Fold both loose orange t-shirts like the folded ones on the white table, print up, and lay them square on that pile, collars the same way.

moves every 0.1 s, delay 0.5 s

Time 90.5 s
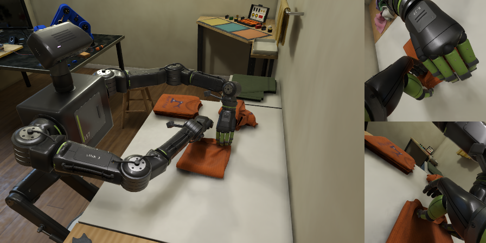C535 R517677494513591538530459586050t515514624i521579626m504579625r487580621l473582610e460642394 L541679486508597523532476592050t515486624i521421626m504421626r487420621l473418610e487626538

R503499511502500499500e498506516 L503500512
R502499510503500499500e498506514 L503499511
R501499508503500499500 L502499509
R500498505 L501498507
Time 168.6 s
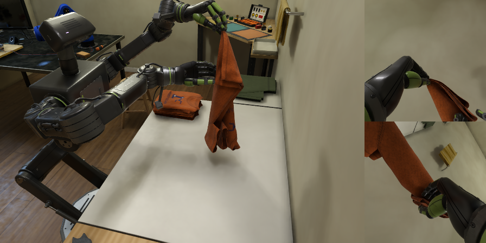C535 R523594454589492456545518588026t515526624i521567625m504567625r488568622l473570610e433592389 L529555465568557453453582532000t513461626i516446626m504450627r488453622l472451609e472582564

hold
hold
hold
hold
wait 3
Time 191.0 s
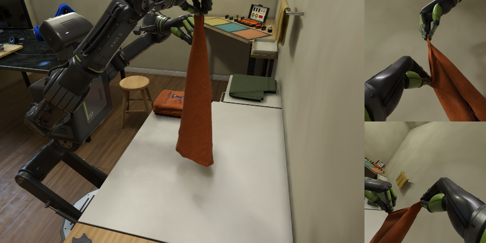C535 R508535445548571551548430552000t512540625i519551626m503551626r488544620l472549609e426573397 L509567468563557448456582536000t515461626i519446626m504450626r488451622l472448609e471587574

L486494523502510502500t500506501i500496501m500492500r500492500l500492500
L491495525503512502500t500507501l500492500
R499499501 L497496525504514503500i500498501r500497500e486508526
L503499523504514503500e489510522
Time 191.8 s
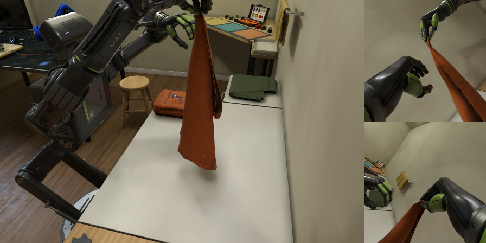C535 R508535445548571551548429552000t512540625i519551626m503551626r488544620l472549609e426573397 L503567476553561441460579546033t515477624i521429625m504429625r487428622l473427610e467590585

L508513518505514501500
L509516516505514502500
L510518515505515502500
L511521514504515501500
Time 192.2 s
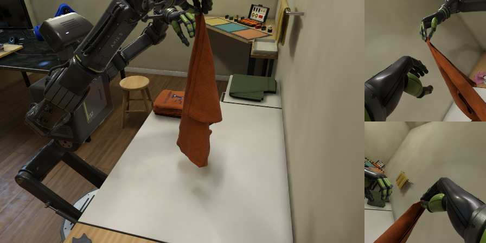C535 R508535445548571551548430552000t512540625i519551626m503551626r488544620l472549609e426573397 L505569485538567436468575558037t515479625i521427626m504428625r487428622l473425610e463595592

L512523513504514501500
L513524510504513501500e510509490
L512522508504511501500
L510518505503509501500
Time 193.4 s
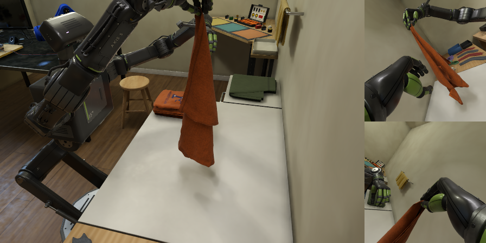C535 R508535445548571551548430552000t512540625i519551626m503551626r488544620l472549609e426573396 L518591501500579438499562579037t515479625i521427626m504427625r487428622l473425610e472611587

hold
hold
hold
hold
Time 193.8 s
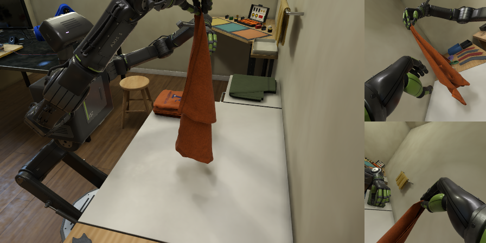C535 R508535445548571551548430552000t512540625i519551626m503551626r488544620l472549609e426573396 L518591501501579438499562579037t515479625i521427626m504427625r487428622l473425610e472611587

hold
hold
hold
hold
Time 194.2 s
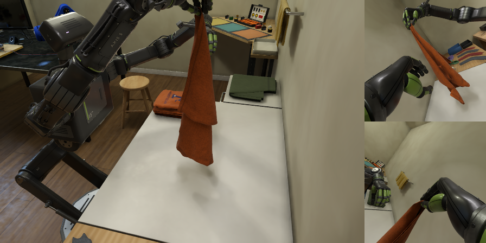C535 R508535445548571551548430552000t512540625i519551626m503551626r488544620l472549609e426573397 L518591500501579438499562579037t515479625i521427626m504427625r487428622l473425610e472611587

hold
hold
hold
hold
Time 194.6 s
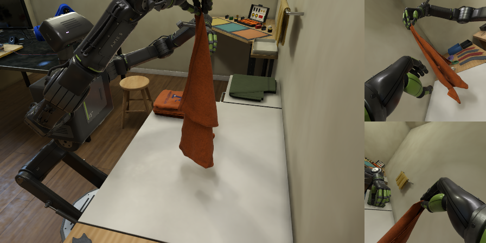C535 R508535445548571551548430552000t512540625i519551626m503551626r488544620l472549609e426573397 L518591500501579438499562579037t515479625i521427626m504427625r487428622l473425610e472611587

hold
hold
hold
hold
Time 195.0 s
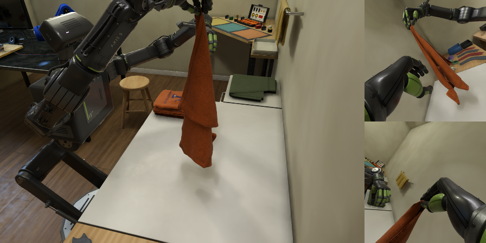C535 R508535445548571551548430552000t512540625i519551626m503551626r488544620l472549609e426573397 L518591500501579438499562579037t515479625i521427626m504427625r487428622l473425610e472611587

hold
hold
hold
hold
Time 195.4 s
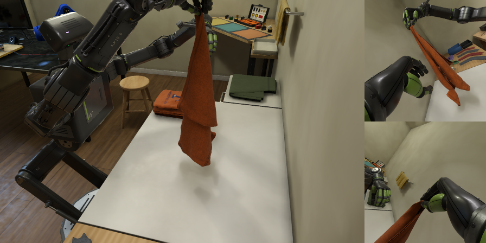C535 R508535445548571551548430552000t512540625i519551626m503551626r488544620l472549609e426573397 L518591500501579438499562579037t515479625i521427626m504427625r487428622l473425610e472611587

hold
hold
hold
hold
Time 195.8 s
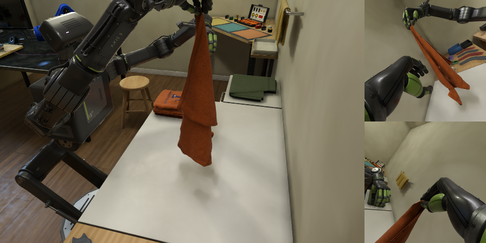C535 R508535445548571551548430552000t512540625i519551626m503551626r488544620l472549609e426573397 L518591500501579438499562579037t515479625i521427626m504427625r487428622l473425610e472611587

hold
hold
hold
hold
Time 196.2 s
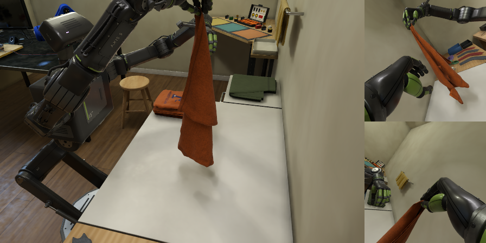C535 R508535445548571551548430552000t512540625i519551626m503551626r488544620l472549609e426573397 L518591500501579438499562579037t515479625i521427626m504427625r487428622l473425610e472611587

hold
hold
hold
hold
hold
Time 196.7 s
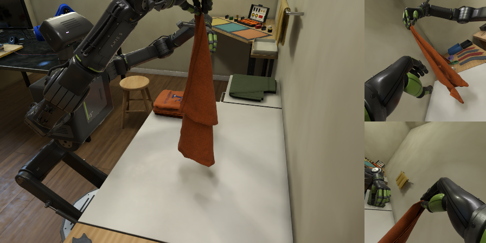C535 R508535445548571551548430552000t512540625i519551626m503551626r488544620l472549609e426573397 L518591500501579438499562579037t515479625i521427626m504427625r487428622l473425610e472611587

hold
hold
hold
hold
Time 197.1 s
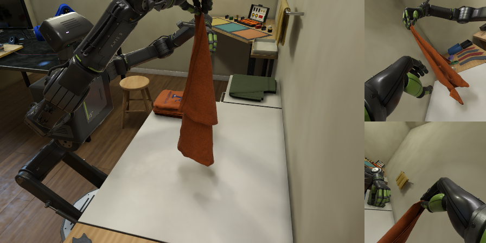C535 R508535445548571551548430552000t512540625i519551626m503551626r488544620l472549609e426573397 L518591500501579438499562579037t515479625i521427626m504427625r487428622l473425610e472611587

hold
hold
hold
hold
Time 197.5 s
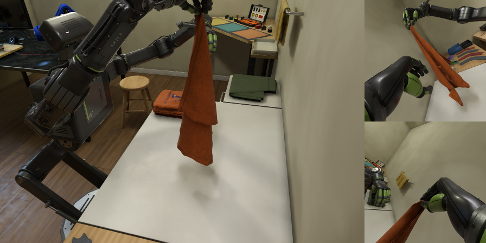C535 R508535445548571551548430552000t512540625i519551626m503551626r488544620l472549609e426573397 L518591500501579438499562579037t515479625i521427626m504427625r487428622l473425610e472611587

hold
hold
hold
hold
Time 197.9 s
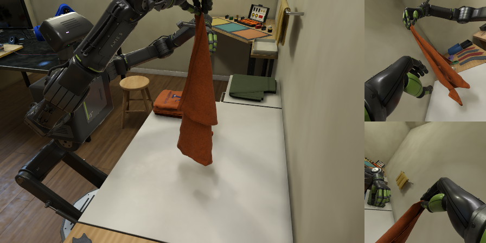C535 R508535445548571551548430552000t512540625i519551626m503551626r488544620l472549609e426573397 L518591500501579438499562579037t515479625i521427626m504427625r487428622l473425610e472611587

hold
hold
hold
hold
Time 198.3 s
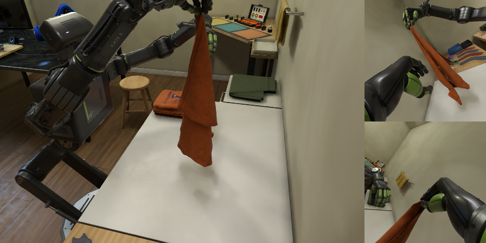C535 R508535445548571551548430552000t512540625i519551626m503551626r488544620l472549609e426573397 L518591500501579438499562579037t515479625i521427626m504427625r487428622l473425610e472611587

hold
hold
hold
hold
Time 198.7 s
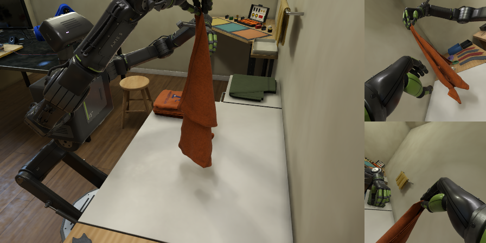C535 R508535445548571551548430552000t512540625i519551626m503551626r488544620l472549609e426573397 L518591500501579438499562579037t515479625i521427626m504427625r487428622l473425610e472611587

hold
hold
hold
hold
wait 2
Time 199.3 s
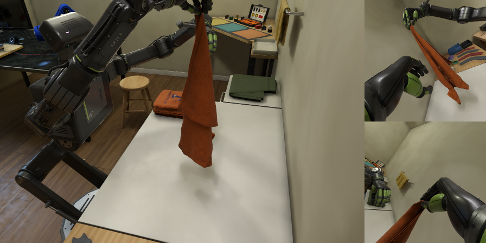C535 R508535445548571551548430552000t512540625i519551626m503551626r488544620l472549609e426573397 L518591500501579438499562579037t515479625i521427626m504427625r487428622l473425610e472611587

hold
hold
hold
hold
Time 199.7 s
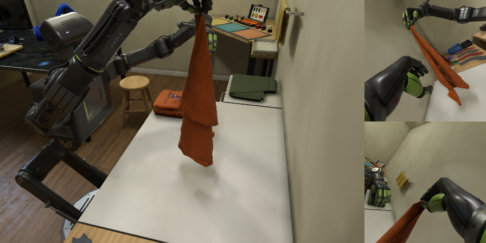C535 R508535445548571551548430552000t512540625i519551626m503551626r488544620l472549609e426573397 L518591500501579438499562579037t515479625i521427626m504427625r487428622l473425610e472611587

hold
hold
hold
hold
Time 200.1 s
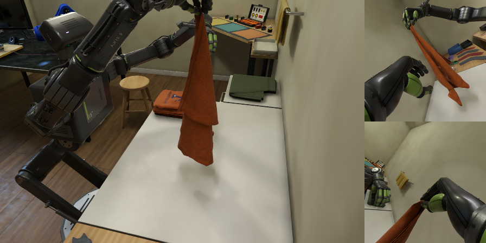C535 R508535445548571551548430552000t512540625i519551626m503551626r488544620l472549609e426573397 L518591500501579438499562579037t515479625i521427626m504427625r487428622l473425610e472611587

hold
hold
hold
hold
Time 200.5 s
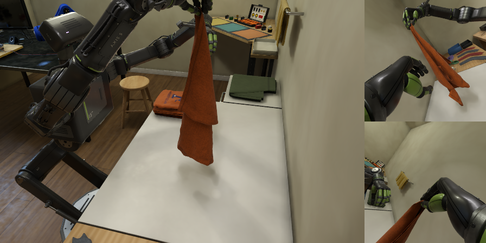C535 R508535445548571551548430552000t512540625i519551626m503551626r488544620l472549609e426573397 L518591500501579438499562579037t515479625i521427626m504427625r487428622l473425610e472611587

hold
hold
hold
hold
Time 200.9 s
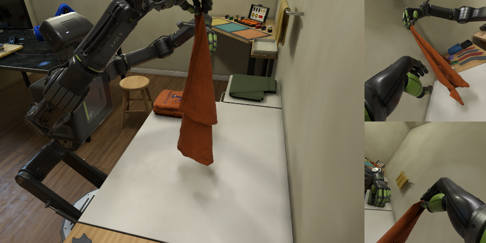C535 R508535445548571551548430552000t512540625i519551626m503551626r488544620l472549609e426573397 L518591500501579438499562579037t515479625i521427626m504427625r487428622l473425610e472611587

hold
hold
hold
hold
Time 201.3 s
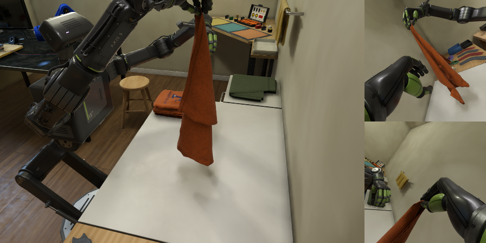C535 R508535445548571551548430552000t512540625i519551626m503551626r488544620l472549609e426573397 L518591500501579438499562579037t515479625i521427626m504427625r487428622l473425610e472611587

hold
hold
hold
hold
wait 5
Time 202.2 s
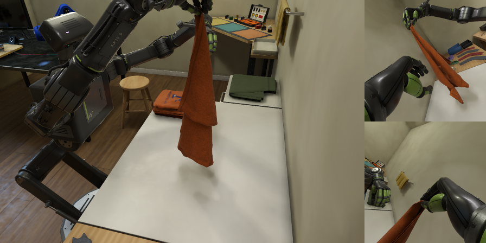C535 R508535445548571551548430552000t512540625i519551626m503551626r488544620l472549609e426573397 L518591500501579438499562579037t515479625i521427626m504427625r487428622l473425610e472611587

hold
hold
hold
hold
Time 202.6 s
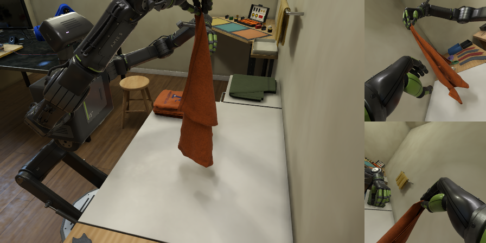C535 R508535445548571551548430552000t512540625i519551626m503551626r488544620l472549609e426573397 L518591500501579438499562579037t515479625i521427626m504427625r487428622l473425610e472611587

hold
hold
hold
hold
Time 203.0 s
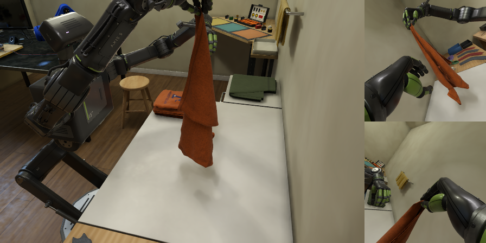C535 R508535445548571551548430552000t512540625i519551626m503551626r488544620l472549609e426573397 L518591500501579438499562579037t515479625i521427626m504427625r487428622l473425610e472611587

R499499500500501500500 L499500498499499501500
R500499500500503500500 L498501496498497503500t500499500l500501500
R500499500501505500500 L497502495498494506500
R500499500501506500500 L497504494497492508500i500501500m500501500
R501499500500508499500 L497505493495491510500
R502499500500509499500 L497506492495490511500
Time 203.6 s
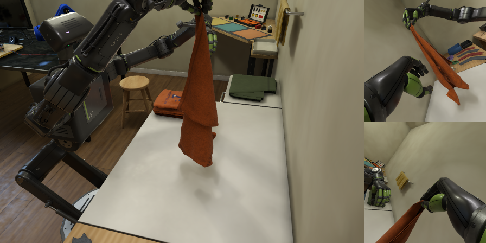C535 R508535445548571551548430552000t512540625i519551626m503551626r488544620l472549609e426573397 L518591500501579438499562579037t515479625i521427626m504427625r487428622l473425610e472611587

R503500500500509500500 L497506492495489511500
R503500500500510500500 L497506492495489511500t500499500r500501500
R502499500500510499500 L497506492495489511500
R502500500500509499500 L496506491495489512500i500501500m500501500l500501500
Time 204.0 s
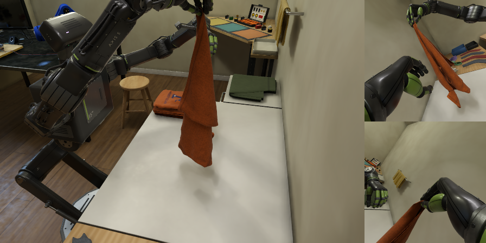C535 R509535445551571549551429549000t512540625i519551626m503551626r488544620l472549609e424573395 L517592498499577436488564576036t515478625i521428626m504428625r487428622l473426610e471613589

R502500500500509500500 L497506491495489512500e491493509
R503500501500510500500 L497506491495489511500e492493508
R503499501500510500500 L497506492495488511500e492491507
R502499501500510500500 L496506491495489511500t500499500r500501500e493491506
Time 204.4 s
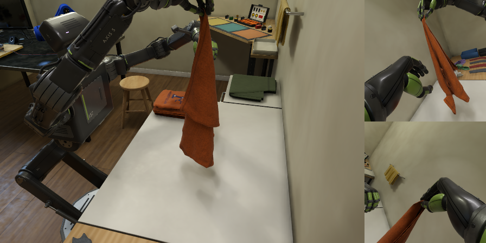C535 R512536445558571540558429540000t512540625i519551626m503551626r488544620l472549609e420570394 L516596494497570429463565566035t515478625i521428626m504428625r487428622l473426610e467615595

R502500500500510500500 L496506491495489511500e494489504
R502499501500509499500 L497506491495489512500t500498500i500501500l500501500e494485503
R503500500499509499500 L497506492495489512500t500499500
R503500501499509500500e493489511 L496506491495489512500m500501500
